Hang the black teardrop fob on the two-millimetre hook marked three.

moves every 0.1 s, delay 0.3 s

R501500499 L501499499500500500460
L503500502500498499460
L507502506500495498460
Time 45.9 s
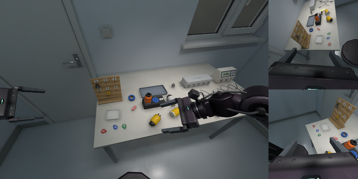C545 R531602306422561513513495599110e626585240 L397594320563562547525541413110e382517217

L512505512499491497500
R501499498 L517508519499486496460
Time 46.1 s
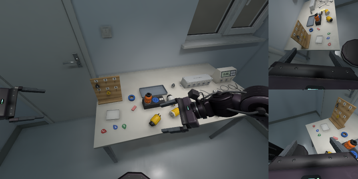C545 R531602306422561513513495599110e626585240 L397595320563561548526541413110e382517217

L520509523499483495463
L521510523498483495500
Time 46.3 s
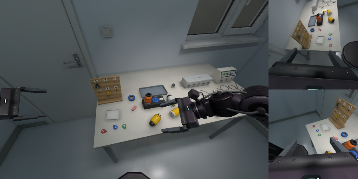C545 R531602306422561513513495599110e626585240 L399595322562560551531540414099e382518217

L520510523498483495500
L520510523499482495500
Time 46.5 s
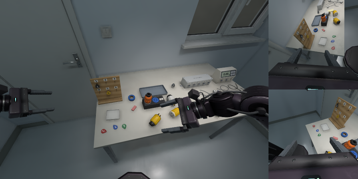C545 R531602306422561513513495599110e626585240 L404598329556558559545538419063e379522217

L520510523499482495500
L520510523499482495500
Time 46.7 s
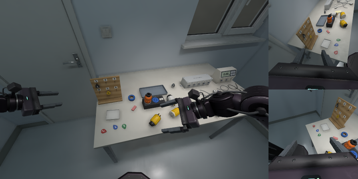C545 R531602306422561513513495599110e626585240 L407600333552558563554535423054e378523218

L520510523499483495500
L520510522498483494500
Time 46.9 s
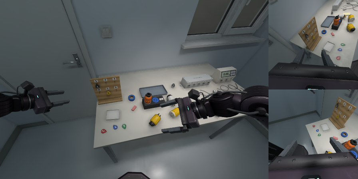C545 R531602306422561513513495599110e626585240 L411602338545556569565532431054e376527220

L519510522498482494500
L519511522499482495500
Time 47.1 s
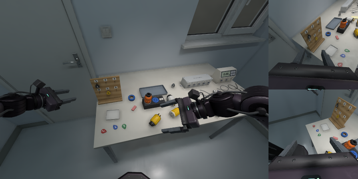C545 R531602306422561513513495599110e625585240 L416605343538555574575528440054e374532224

L520511522499483495500
L519510522498483495500
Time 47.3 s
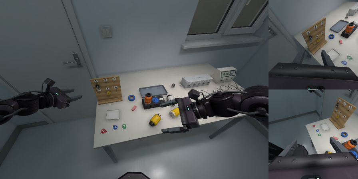C545 R531602306422561513513495599110e625585240 L420607349531555578584523450054e371538229

L517510523498482495500
L516511522499482495500
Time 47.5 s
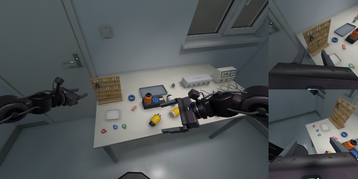C545 R531602306422561513513495599110e625585240 L424610354523555581590519462054e370546235

L516512521499483495500
L514512522499483495500
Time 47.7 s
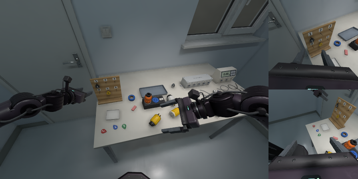C545 R531602306422561513513495599110e625585240 L428612359514555582595515474054e369557242

L509514522498483495500
L504516522498483495500
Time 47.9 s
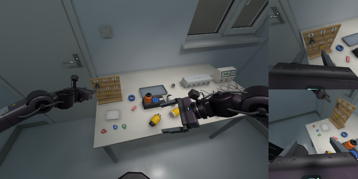C545 R531602306422561513513495599110e625585240 L432615364505556583599511487054e372569249

L500514519499485495500
L497510514499489497500
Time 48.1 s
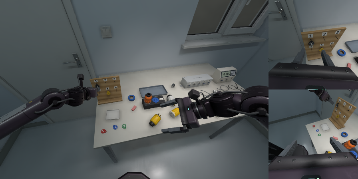C545 R531602306422561513513495599110e625585240 L434618369497557582600506499054e376578257

L497505507500494498500
L498501501
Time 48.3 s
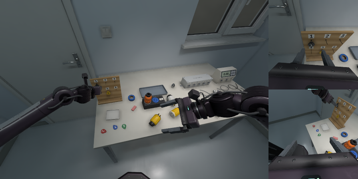C545 R530602306422561513513495599110e625585240 L435622374489558581599502512054e381585263

hold
hold
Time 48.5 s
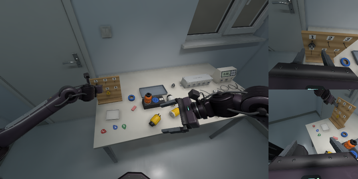C545 R530602306422561513513495599110e625585239 L434624377484559579598500519054e385589267

hold
hold
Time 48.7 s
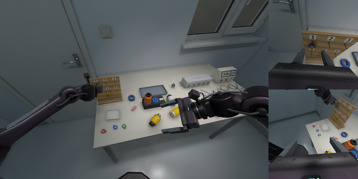C545 R530602306422561513513495599110e625585239 L434624377484559579598500520054e385589267

hold
hold
L500498498
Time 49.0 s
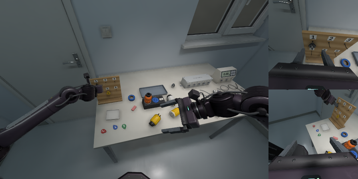C545 R530602306422561513513495599110e625585240 L434624377484559579598500520054e385589267

hold
hold
L500500500500500500488
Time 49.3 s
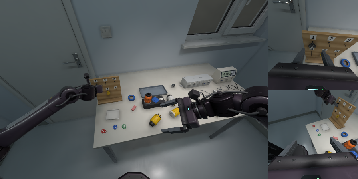C545 R530602306422561513513495599110e625585240 L434624377484559579598500520054e385589267

L498502502
L497505506
L495509511500499500500
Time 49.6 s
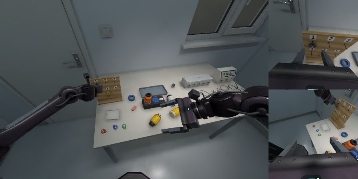C545 R530602306422561513513495599110e625585240 L434624377484559579598500520054e385589267

L494512514
L495511513
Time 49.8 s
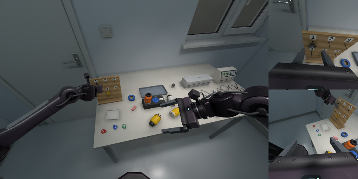C545 R530602306422561513513495599110e625585240 L434625378484559579598500520052e385589267

L497508510
L498505507
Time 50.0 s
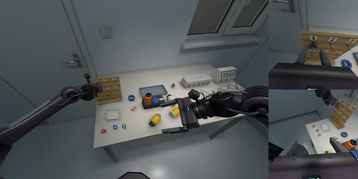C545 R530602306422561513513495599110e625585240 L432627381484559579598500520042e386590269

L499503504
L499502502
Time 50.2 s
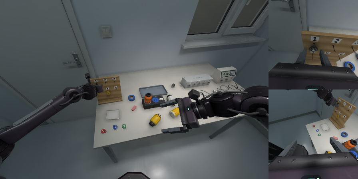C545 R530602306422561513513495599110e625585239 L431630384483559579598500521042e387590269

L500500500
hold
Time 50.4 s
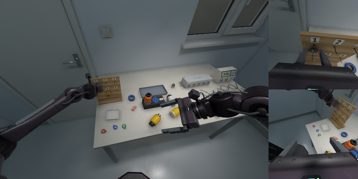C545 R530602306422561513513495599110e625585239 L431631386483559579598500520042e388590270

hold
hold
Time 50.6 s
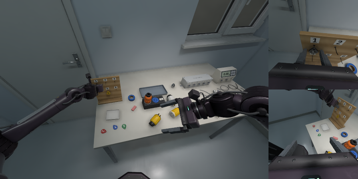C545 R530602306422561513513495599110e625585239 L431632386483559579598500520042e388590271

hold
L500499499500500500485
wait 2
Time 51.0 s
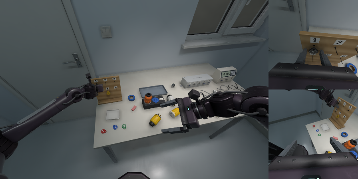C545 R530602306422561513513495599110e625585239 L431632386484559579598500520042e388590271

hold
hold
hold
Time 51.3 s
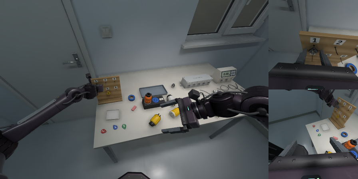C545 R530602306422561513513495599110e625585239 L431632386484559579598500520040e388590271

hold
L500499499500500500495
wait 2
L500499497496500500500
L500498495493500499500
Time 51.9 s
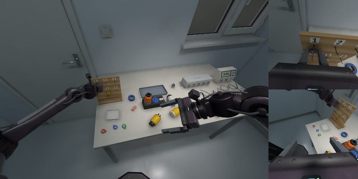C545 R530602306422561513513495599110e625585239 L431631386484559579598500520031e388590271

L500498494491500498500
L501499493490500498500
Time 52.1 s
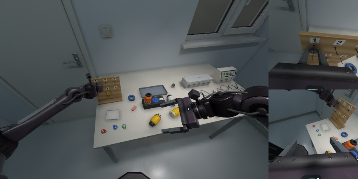C545 R530602306422561513513495599110e625585239 L431631386484561578598500520031e389591271

L501499493490500498500
L501499493491500498500
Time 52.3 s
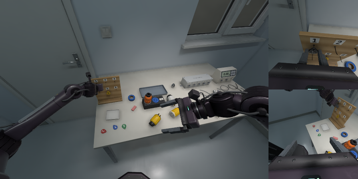C545 R530602306422561513513495599110e625585239 L431631385485566574598500520031e390592272

L501497493491500498500
L501496493492499499500
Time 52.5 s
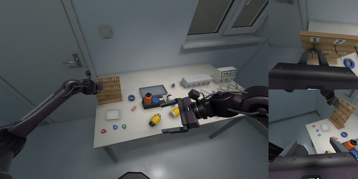C545 R530602306422561513513495599110e625585239 L432631384486570570598500520031e391592273

L501496492493499499500
L502496491494500499500
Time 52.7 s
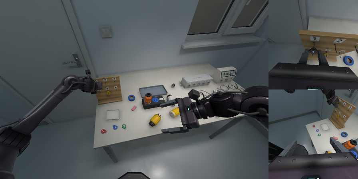C545 R530602306422561513513495599110e625585239 L432631383487575565598500520031e394593276

L503493488496500499500
L508492485
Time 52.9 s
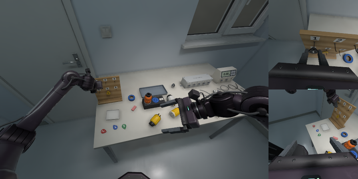C545 R530602306422561513513495599110e625585239 L432630381487579559598500521031e397594279

L522494491
L538497500e520496521
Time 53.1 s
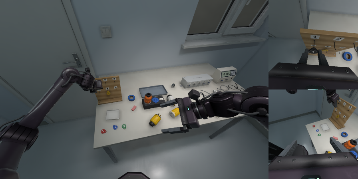C545 R530602306422561513513495599110e625585239 L433629378488581557598500520031e398594280

L546498507e526491527
R501500500 L548498509
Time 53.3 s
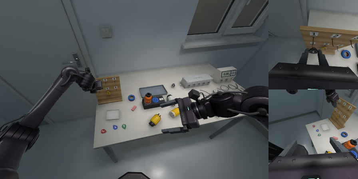C545 R530602306422561513513495599110e625585239 L435628376488581557598500520031e399594281

L546499507
L540499507
